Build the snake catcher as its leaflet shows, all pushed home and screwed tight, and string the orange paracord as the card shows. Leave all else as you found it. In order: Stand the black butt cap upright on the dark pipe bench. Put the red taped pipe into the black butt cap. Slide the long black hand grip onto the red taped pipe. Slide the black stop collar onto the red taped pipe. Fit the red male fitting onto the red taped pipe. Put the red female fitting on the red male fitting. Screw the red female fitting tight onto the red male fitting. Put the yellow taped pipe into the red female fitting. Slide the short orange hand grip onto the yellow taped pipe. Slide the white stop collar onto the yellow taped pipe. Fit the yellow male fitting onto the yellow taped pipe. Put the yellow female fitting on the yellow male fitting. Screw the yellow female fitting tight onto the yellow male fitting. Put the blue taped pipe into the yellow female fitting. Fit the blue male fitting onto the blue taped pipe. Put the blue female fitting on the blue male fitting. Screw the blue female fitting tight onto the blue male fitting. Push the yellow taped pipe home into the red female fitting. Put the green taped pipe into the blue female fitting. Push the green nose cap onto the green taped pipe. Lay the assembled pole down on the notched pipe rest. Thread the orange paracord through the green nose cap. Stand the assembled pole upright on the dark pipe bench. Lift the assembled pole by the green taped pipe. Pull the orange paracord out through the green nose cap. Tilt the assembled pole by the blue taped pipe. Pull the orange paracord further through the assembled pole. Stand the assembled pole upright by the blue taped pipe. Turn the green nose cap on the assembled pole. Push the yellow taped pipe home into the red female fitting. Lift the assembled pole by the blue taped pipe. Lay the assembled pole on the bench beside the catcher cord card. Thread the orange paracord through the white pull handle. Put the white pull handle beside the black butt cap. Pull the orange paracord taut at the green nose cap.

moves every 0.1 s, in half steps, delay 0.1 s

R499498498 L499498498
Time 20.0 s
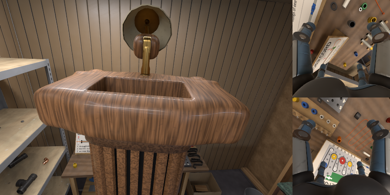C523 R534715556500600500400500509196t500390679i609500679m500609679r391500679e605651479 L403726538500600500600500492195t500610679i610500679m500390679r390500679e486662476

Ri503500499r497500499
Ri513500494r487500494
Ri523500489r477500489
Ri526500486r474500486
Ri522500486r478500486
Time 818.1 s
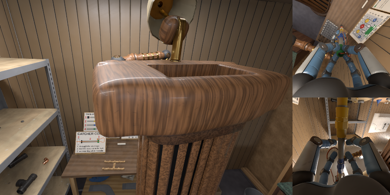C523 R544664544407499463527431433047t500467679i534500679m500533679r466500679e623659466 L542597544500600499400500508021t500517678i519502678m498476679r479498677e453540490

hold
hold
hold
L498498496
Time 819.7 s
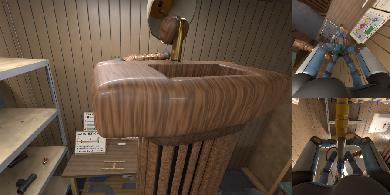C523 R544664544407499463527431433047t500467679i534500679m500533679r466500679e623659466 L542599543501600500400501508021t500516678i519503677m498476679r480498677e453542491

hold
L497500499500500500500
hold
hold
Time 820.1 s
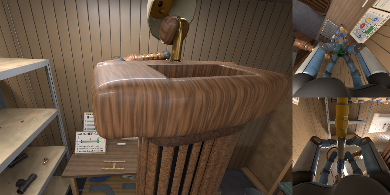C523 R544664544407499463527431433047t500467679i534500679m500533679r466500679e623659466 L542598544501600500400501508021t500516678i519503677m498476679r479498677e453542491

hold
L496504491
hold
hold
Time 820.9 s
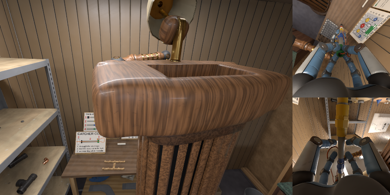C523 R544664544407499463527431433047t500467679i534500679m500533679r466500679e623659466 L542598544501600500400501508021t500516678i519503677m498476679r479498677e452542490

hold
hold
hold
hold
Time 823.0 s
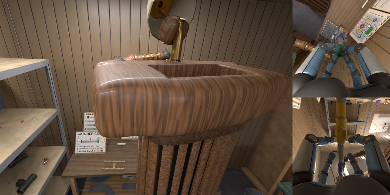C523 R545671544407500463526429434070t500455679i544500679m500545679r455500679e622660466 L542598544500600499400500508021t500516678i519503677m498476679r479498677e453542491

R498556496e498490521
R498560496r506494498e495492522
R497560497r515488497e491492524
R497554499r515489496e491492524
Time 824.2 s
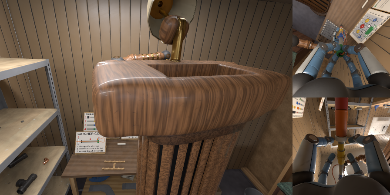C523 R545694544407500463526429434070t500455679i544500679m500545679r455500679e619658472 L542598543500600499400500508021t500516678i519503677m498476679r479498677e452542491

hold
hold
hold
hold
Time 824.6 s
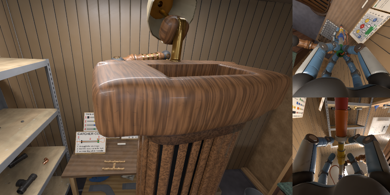C523 R545694544407500463526429434070t500455679i544500679m500545679r455500679e619658472 L542598543500600499400500508021t500516678i519503677m498476679r479498677e452542491

hold
hold
hold
hold
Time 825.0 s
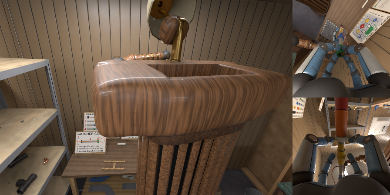C523 R545694544407500463526429434070t500455679i544500679m500545679r455500679e619658472 L542598543500600499400500508021t500516678i519503677m498476679r479498677e452542491

hold
hold
hold
hold
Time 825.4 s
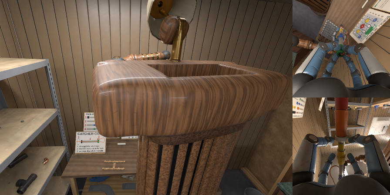C523 R545694544407500463526429434070t500455679i544500679m500545679r455500679e619658472 L542598543500600499400500508021t500516678i519503677m498476679r479498677e452542491

hold
hold
hold
hold
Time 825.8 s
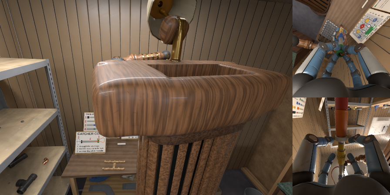C523 R545694544407500463526429434070t500455679i544500679m500545679r455500679e619658472 L542598543500600499400500508021t500516678i519503677m498476679r479498677e452542491

hold
hold
hold
hold
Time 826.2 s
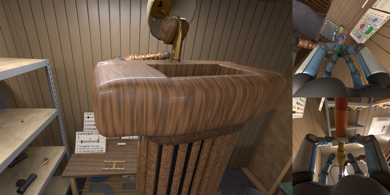C523 R545694544407500463526429434070t500455679i544500679m500545679r455500679e619658472 L542598543500600499400500508021t500516678i519503677m498476679r479498677e452542491

hold
hold
hold
hold
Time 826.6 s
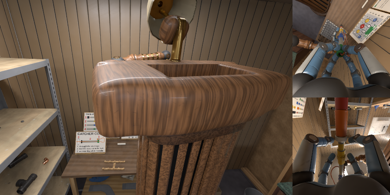C523 R545694544407500463526429434070t500455679i544500679m500545679r455500679e619658472 L542598543500600499400500508021t500516678i519503677m498476679r479498677e452542491

hold
hold
hold
hold
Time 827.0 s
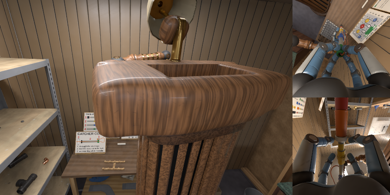C523 R545694544407500463526429434070t500455679i544500679m500545679r455500679e619658472 L542598543500600499400500508021t500516678i519503677m498476679r479498677e452542491

hold
hold
hold
hold
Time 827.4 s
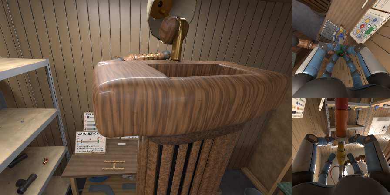C523 R545694544407500463526429434070t500455679i544500679m500545679r455500679e619658472 L542598543500600499400500508021t500516678i519503677m498476679r479498677e452542491

hold
hold
hold
hold
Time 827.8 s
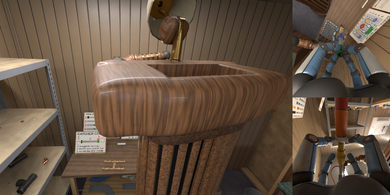C523 R545694544407500463526429434070t500455679i544500679m500545679r455500679e619658472 L542598543500600499400500508021t500516678i519503677m498476679r479498677e452542491

hold
hold
R498498495t500504500i496500500m500496500r504500500
R498496495t500505500i495500500m500495500r505500500
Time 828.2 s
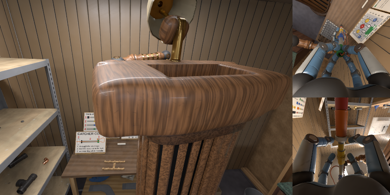C523 R545694544407500463526429434070t500455679i544500679m500545679r455500679e619658472 L542598543500600499400500508021t500516678i519503677m498476679r479498677e452542491

hold
Rt500505500i495500500m500495500r505500500
Rt500505500i495500500m500495500r505500500
Ri495500500m500495500r505500500
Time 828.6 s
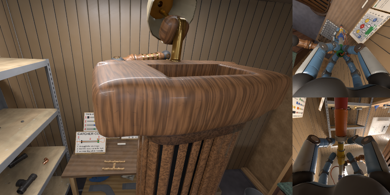C523 R545694544407500463526429434060t500461679i539500679m500540679r460500679e619658471 L542598543500600499400500508021t500516678i519503677m498476679r479498677e452542491

Rt500505500i495500500m500495500r505500500
Rt500505500i495500500m500495500r505500500
Ri495500500m500495500r505500500
Rt500505500i495500500m500495500r505500500
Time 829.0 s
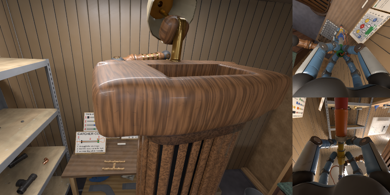C523 R545694544407500463526429434048t500467679i533500679m500534679r466500679e619658471 L542598543500600499400500508021t500516678i519503677m498476679r479498677e452542491

Rt500505500i495500500m500499500r501500500
Ri495500500
Rt500505500i495500500
Rt500499500i495500500
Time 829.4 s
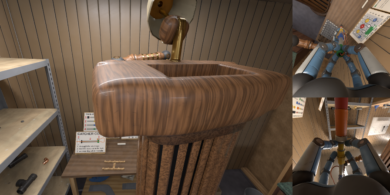C523 R545694544407500463526429434041t500472679i527500679m501533679r467499680e619658471 L542598543500600499400500508021t500516678i519503677m498476679r479498677e453542491

Rt500501499i497500498m499496498r505501498
Rt500504497i494499496m499491496r509501496
Rt500508496i490499494m499488495r513501494
Rt500508496i489499494m499488495r513501494
Rt500505498i493499497m499493497r508501497
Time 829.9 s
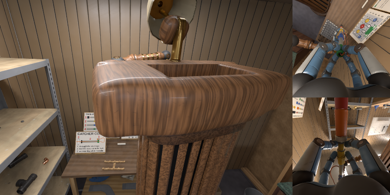C523 R545694544407500463526429434037t500474678i525501678m501530678r469499678e619658471 L542598543500600499400500508021t500516678i519503677m498476679r479498677e452542491

R498498496
Ri494498498m498494498r506502498
hold
hold
hold
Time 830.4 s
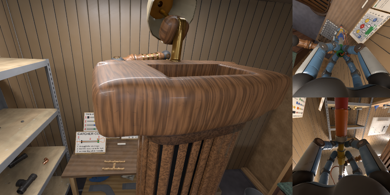C523 R545694544407500463526429434036t500474678i525501678m501530678r470499678e619658471 L542598543500600499400500508021t500516678i519503677m498476679r479498677e452542491

Ri493497497r506503498 L498506496
R498500496 L498508496
R498502496 L497510497
L497514497
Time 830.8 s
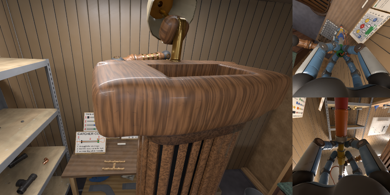C523 R545694544407500463526429434036t500474678i525501678m501530678r470499679e619658471 L542599543500600499400500509021t500516678i519503677m498476679r479498677e453542491

Ri493496497m497493497r508502497 L497518497
Rt500505498i492496496m497491496r509502496 L497520497
R499502498t500506497i490496495m497490496r510502496 L497524497
Rt500507497 L497528497
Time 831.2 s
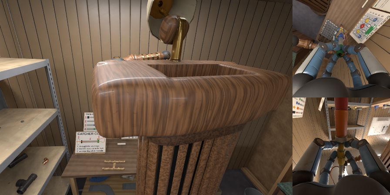C523 R545694544407500463526430434036t500475678i524501678m501530678r470499678e619658472 L542599543500600500400500509021t500516678i519503677m498476679r479498677e453542491

L497532497
L497536499
Ri490495496 L498500501500500500500
hold
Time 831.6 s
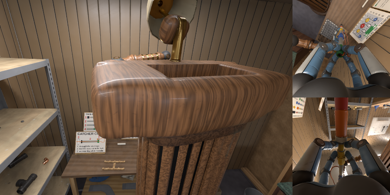C523 R545694544407500463526430434035t500475678i524501678m501530678r470499678e619658472 L542599543501600500400501509021t500516678i519503677m498476679r480498677e453543491

R499498498 L497504499
R498498495 L497502493
hold
Ri491493495m498489495r510503495
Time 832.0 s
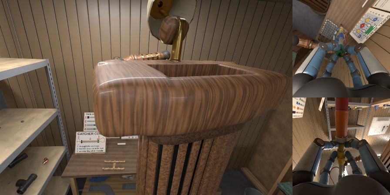C523 R545694544407500463526430434035t500475678i524502678m501530678r470499678e619658472 L542598544501600500400501508021t500516678i519503677m498476679r479498677e452543491

hold
hold
hold
hold
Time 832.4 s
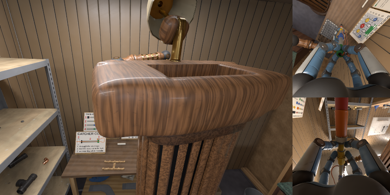C523 R544694544407500463526430434035t500475678i524501678m501529678r471499678e619658472 L542598543501600500400501508021t500516678i519503677m498476679r479498677e452543491

hold
hold
hold
hold
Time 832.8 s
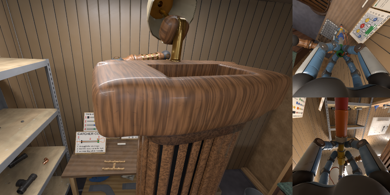C523 R545694544407500463526429434035t500475678i524501678m501529678r471499678e619658472 L542598543501600500400501508021t500516678i519503677m498476679r479498677e452543491

hold
hold
Ri490492495m496490496r509504496
hold
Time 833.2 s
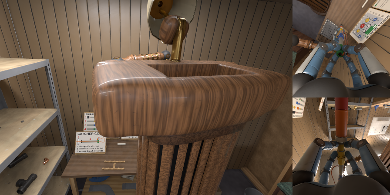C523 R544694544407500463526429434035t500475678i524501678m501529678r471499678e619658472 L542598543501600500400501508021t500516678i519503677m498476679r479498677e452543491

hold
hold
hold
hold
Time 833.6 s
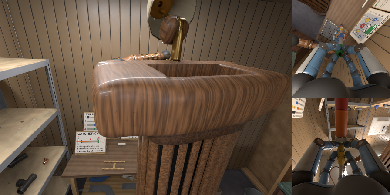C523 R544694544407500463526429434035t500475678i524501678m501529678r471499678e619658472 L542598543501600500400501508021t500516678i519503677m498476679r479498677e452543491

hold
hold
L498500496499500503500
R500498496 L498498495
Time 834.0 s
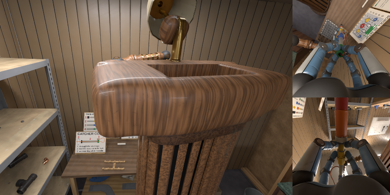C523 R544694544407500463526429434035t500475678i524501678m501529678r471499678e619658472 L542598543500600500400501508021t500516678i519503677m498476679r479498677e452543491

R500494496 L498494495500500500500
R498490495 L498490495
R498486495t500504498i494495497m496494497r505505498 L498486495t500476484i467497477m502537475r532502478
R498486495 L498486495t500481489i474497485m502530483r525502485
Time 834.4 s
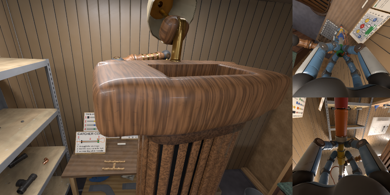C523 R544693544407500463526429434035t500475678i524500678m501529678r471499678e619658471 L542598544500600499400500508021t500516678i519503677m498476679r479498677e452543491

R500488496m496495498 L498488495i474497484
R500492496 L498492495
L498496496
hold
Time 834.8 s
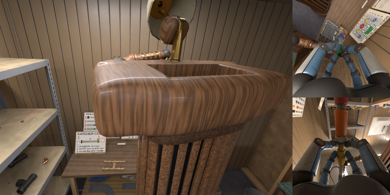C523 R545691544407500463526429434036t500474678i525500678m501529678r470499678e619659470 L542596543500600499400500508022t500517679i519503678m498476679r479498677e453542491

L498498496
hold
hold
hold
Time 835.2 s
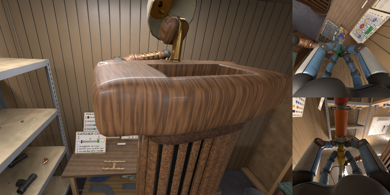C523 R545691544407500463526429434036t500474678i525500678m501529678r470499678e619659470 L542596544500600499400500508022t500517679i519503678m498476679r479498677e453542491

hold
hold
hold
hold
hold
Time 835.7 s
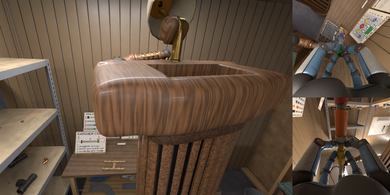C523 R545691544407500463526429434036t500474678i525500678m501529678r470499678e619659470 L542596543500600499400500508022t500517679i519503678m498476679r479498677e453542491

hold
R498492496 L498492495
R499488494 L498486495
R499484494 L498482495
